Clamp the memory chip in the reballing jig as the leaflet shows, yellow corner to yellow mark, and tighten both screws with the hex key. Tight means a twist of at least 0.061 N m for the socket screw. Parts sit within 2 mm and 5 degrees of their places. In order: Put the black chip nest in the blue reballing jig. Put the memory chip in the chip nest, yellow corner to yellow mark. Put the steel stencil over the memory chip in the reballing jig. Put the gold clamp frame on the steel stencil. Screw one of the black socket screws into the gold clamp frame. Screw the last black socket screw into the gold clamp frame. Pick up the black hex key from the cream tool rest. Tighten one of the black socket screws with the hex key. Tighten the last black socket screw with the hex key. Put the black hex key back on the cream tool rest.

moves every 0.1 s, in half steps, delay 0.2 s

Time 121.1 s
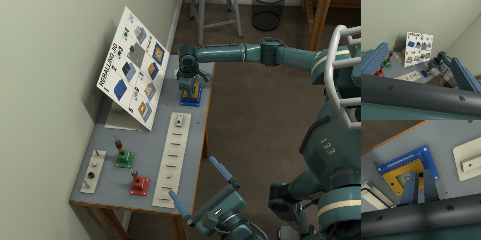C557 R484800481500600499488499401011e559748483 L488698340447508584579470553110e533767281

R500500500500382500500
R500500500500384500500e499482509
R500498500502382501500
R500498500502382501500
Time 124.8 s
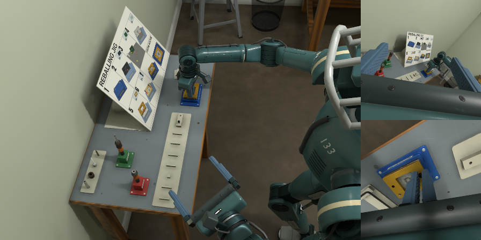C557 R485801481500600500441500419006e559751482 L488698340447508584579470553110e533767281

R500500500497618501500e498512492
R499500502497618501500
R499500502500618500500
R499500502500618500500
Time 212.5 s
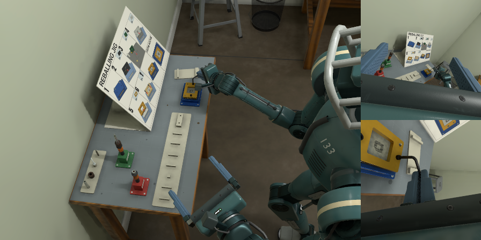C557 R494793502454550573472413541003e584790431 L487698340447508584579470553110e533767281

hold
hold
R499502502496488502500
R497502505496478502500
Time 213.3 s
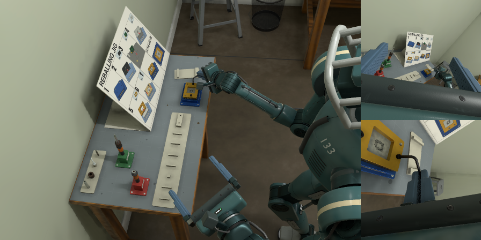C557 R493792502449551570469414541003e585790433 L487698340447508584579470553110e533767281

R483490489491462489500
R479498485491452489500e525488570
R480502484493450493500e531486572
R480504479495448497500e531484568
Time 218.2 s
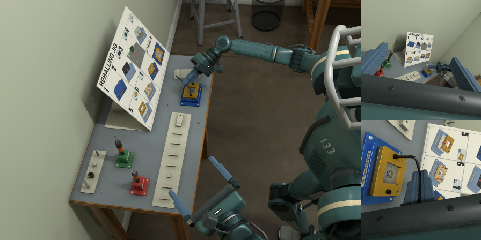C557 R478792488426550454460413470003e588764485 L488698340447508584579470553110e533767281

R500502500
R502504501
R501506503500504500500
R502504504500510500500
R503506502500512500500
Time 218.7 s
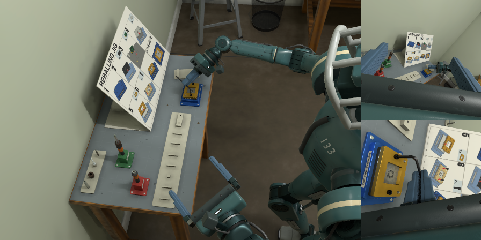C557 R478793488426550454460413470003e588764485 L488698340447508584579470553110e533767281

R503508502500512500500
R502508501500508500500
hold
hold
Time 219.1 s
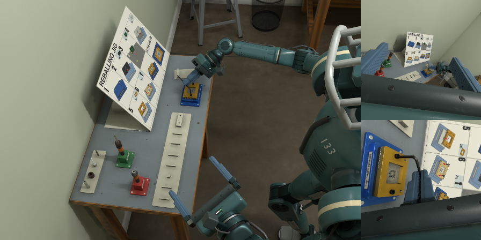C557 R479793488422549461458413474003e592765484 L488698340447508584580470553110e533767281

R499504494504486498500
R497502493504478498500
R502502497501496498500
R508502503500518500500
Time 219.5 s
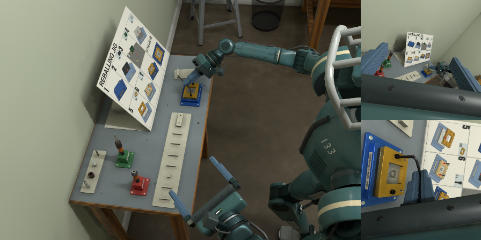C557 R479793488424549459459413473003e591765484 L488698340447508584580470553110e533767281

R506500502500512500500
R501500498498494499500
R498502496498490499500
R499504497
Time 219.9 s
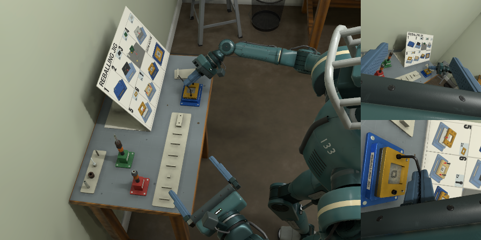C557 R479793488423550461458413473003e592765484 L488698340447508584580470553110e533767281

hold
hold
hold
R502502501500506500500
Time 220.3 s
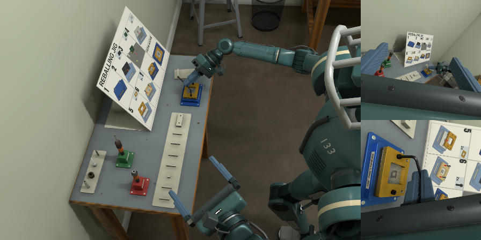C557 R479794488424550458459413472003e591765484 L488698340447508584580470553110e533767281

R503502502500514500500
R505502503500518500500
R507502505501520498500
R508504506499526497500
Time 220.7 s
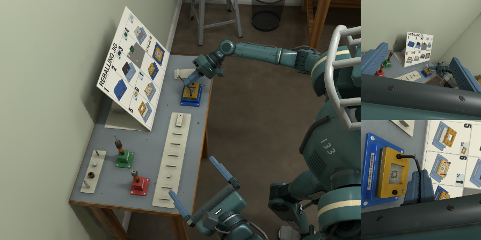C557 R480794488420549465457413476003e594766484 L488698340447508584580470553110e533767281

R510504507498532499500
R513504506500536500500
R514504505501536498500
R513504502498536499500
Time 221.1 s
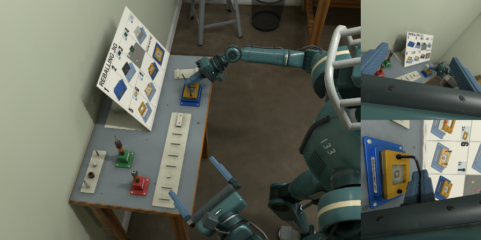C557 R481794489414549484453413486003e602765484 L488698340447508584579470553110e533767281

R513504502498536499500
R513504502498536499500
R514504500498538499500e499556431
R514504500497538498500e492552427
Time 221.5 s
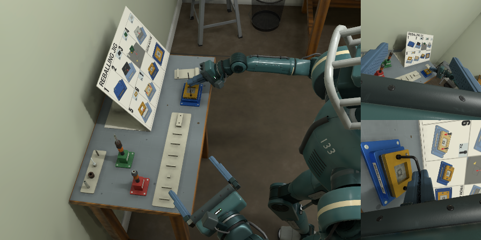C557 R484794490413549508451413499003e605774475 L488698340447508584579470553110e533767281

R514504500496536499500
R512504501497530501500
R512504501497522498500
R509504501497514498500
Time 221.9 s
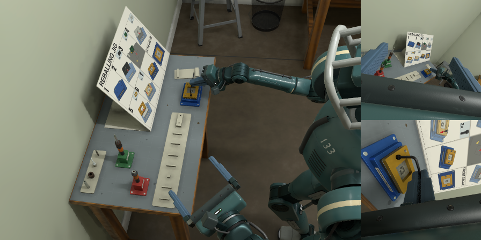C557 R486794490417548528452413510003e603782463 L487698340447508584579470553110e533767281

hold
hold
R504504501498510499500
R506504502498518499500
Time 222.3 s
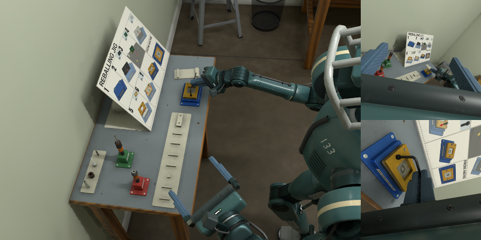C557 R486794490419549533453413514003e602785457 L487698340447508584579470553110e533767281

R507504500497520501500
R507504500496522499500
R510506500496530499500
R511506498496536499500
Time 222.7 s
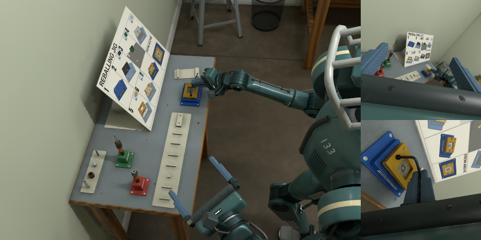C557 R487794490423548542455413518003e600788451 L488698340447508584579470553110e533767281

R511504498496532499500e471510444
R508504498496524499500e479504464
hold
hold
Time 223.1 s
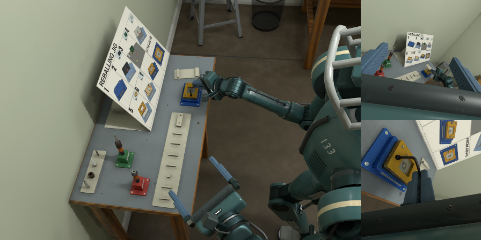C557 R489793489434549557459413527003e594791438 L487698340447508584579470553110e533767281

hold
R506504499497512501500
R507506497497520501500
R508506496494528501500
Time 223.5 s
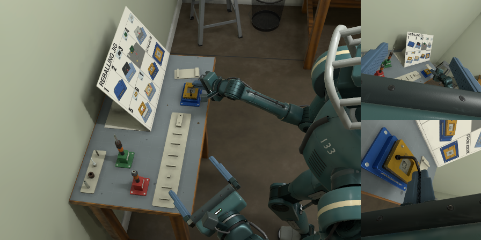C557 R489794489435549559460413528003e592791436 L488698340447508584579470553110e533767281

R511506495494534501500
R510506492494536501500e464496461
R510506492494536501500e470496484
R507506493494530501500e474494492
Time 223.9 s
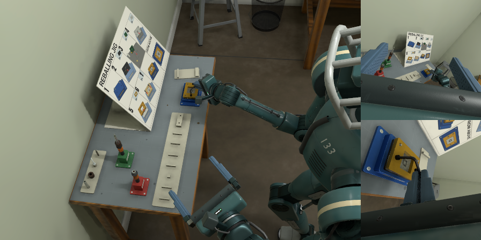C557 R490793488450548572468413536003e585791426 L488698340447508584579470553110e533767281

R506506495496524502500e480496494
Re489498495
R503506495
hold
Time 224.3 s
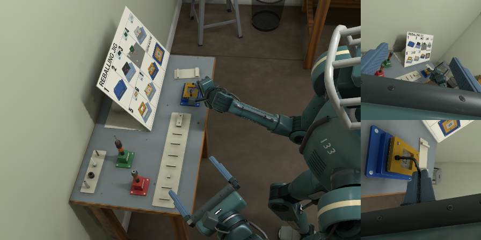C557 R491793487462548579474412540003e581790426 L488698340447508584579470553110e533767281

hold
R499506502494488501500
R495504507494474501500
R497492505496480502500
R498480503498490499500
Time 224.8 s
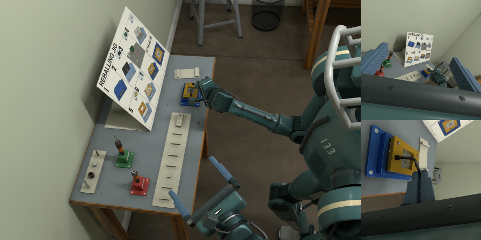C557 R491794487457549576471413539003e584790428 L488698340447508584580470553110e533767281

R497462508506490485500
R495454514514480469500e478490550
R493480522519470448500e479486570
R491498528524462434500
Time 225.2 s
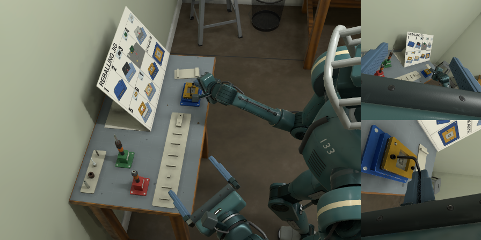C557 R490790488452551572463414536003e583790431 L487698340447508584579470553110e533767281

R491506530524456429500
R491508530521452430500
R491508530519450430500
R491508530519448430500
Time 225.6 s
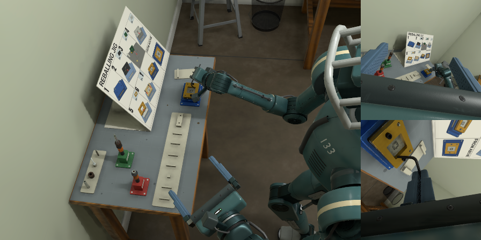C557 R489788494459560569422438507003e579786447 L488698340447508584579470553110e533767281

R490508529517446432500e481458570
R491508528514446434500
R491508530512444436500
R491506530511440435500
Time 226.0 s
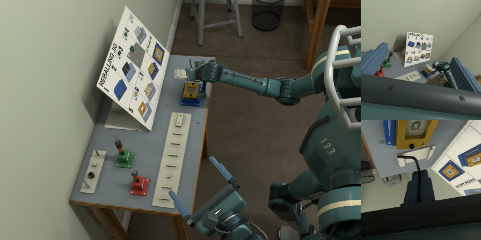C557 R486789502469571563408494461003e573776466 L488698340447508584579470553110e533767281

R491506530510438436500
R491508530507438440500
R491514530505436440500
R491520528502436443500
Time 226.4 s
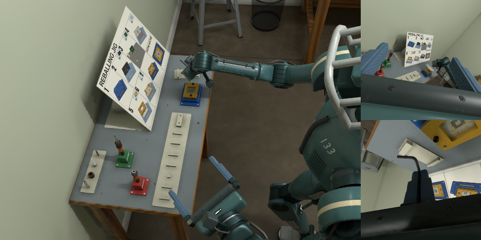C557 R484791508479580557442537427003e567765475 L488698340447508584579470553110e533767281

R493534522501448457500
R494546515500466471500
R497550508500482486500
R500542500
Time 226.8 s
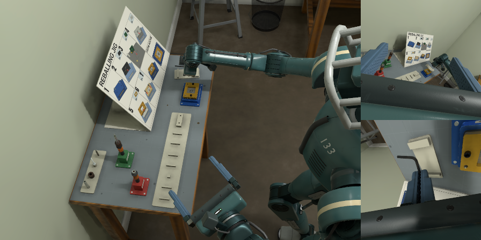C557 R483797514488585551493550414003e563759478 L488698340447508584579470553110e533767281

R501524498
hold
hold
hold
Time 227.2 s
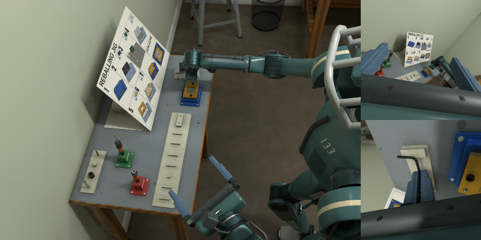C557 R483805515489586550499550414003e563761477 L488698340447508584579470553110e533767281

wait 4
R500498500
hold
hold
hold
R500506500499496502500
R501512498499492502500
R501514498
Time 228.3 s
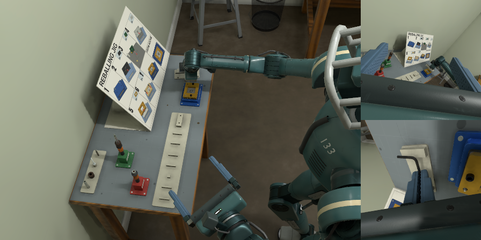C557 R483805515488586550500550414003e563761477 L488698340447508584579470553110e533767281

R500512500500496500500
hold
hold
R500502500500500500515
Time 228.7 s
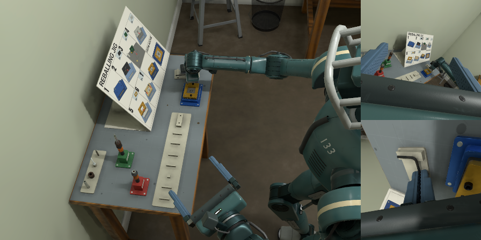C557 R483807514486586549503550413003e565762477 L488698340447508584579470553110e533767281

R500502500500500500507
hold
hold
R501500496
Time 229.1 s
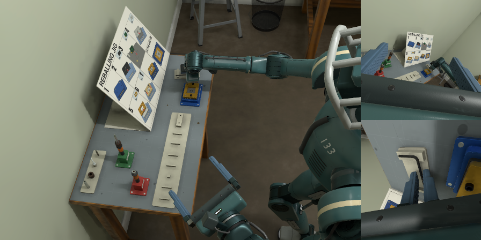C557 R483807515486586549503550414010e565762477 L488698340447508584580470553110e533767281

R504488491
R506472487497500501520
R518460488495500504500
R532454488491498506500
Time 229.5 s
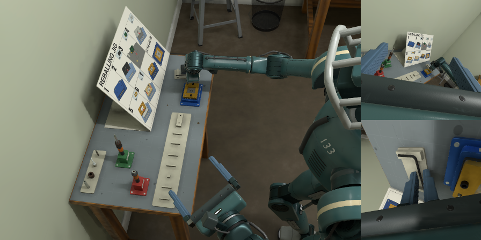C557 R483804513486586548503549413012e566762478 L488698340447508584579470553110e533767281

R551442493485496511500
R566430496479494517500
R570428497478494519500
R564434498480494515500
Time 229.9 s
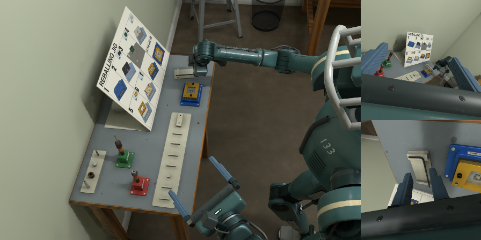C557 R492794511478589541502542409030e574761483 L487698340447508584580470553110e533767281

R547448498485494511500
R530466499490496508500
R514486500493498503500
R504496501497500501500
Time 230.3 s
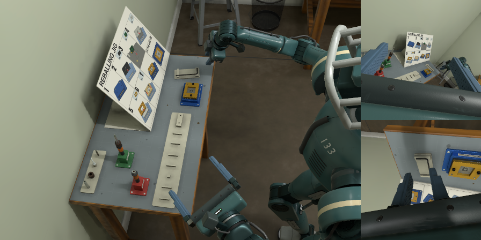C557 R504781510467590528502530405030e591758490 L488698340447508584580470553110e533767281

hold
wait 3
R502502501
hold
hold
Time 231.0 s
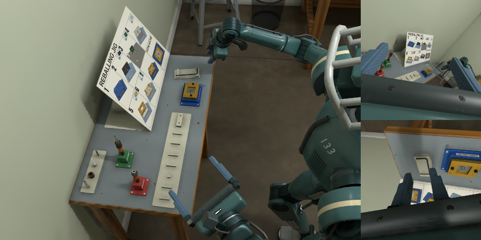C557 R505780510466591526502528404030e593758490 L488698340447508584579470553110e533767281

hold
hold
hold
hold
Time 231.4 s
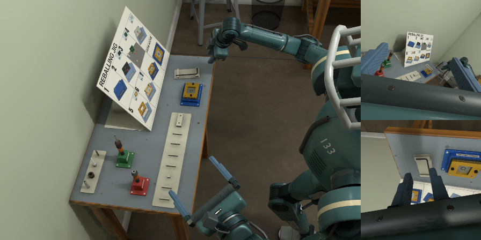C557 R505780510466591526502528404030e593758490 L488698340447508584579470553110e533767281

hold
hold
hold
hold
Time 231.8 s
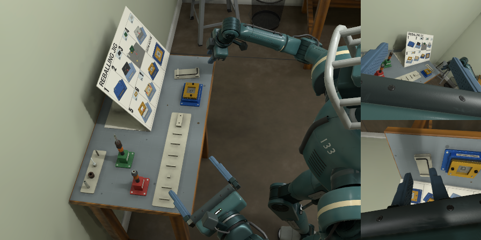C557 R505780510466591526502528404030e593758490 L488698340447508584579470553110e533767281

done
